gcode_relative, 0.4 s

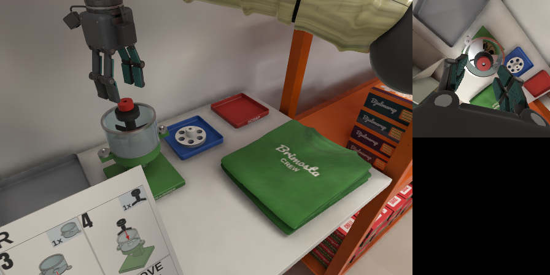R 849 59 296, 1 3 -100, 59 -81 -2, 64. Base. Camera 314 109 558, 71 -32 -63, -43 -90 -2

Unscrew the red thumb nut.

G91 G1 X8.5 Y1.5 Z-1.1 A-0.6 B0.8 C-1.0 S60.8
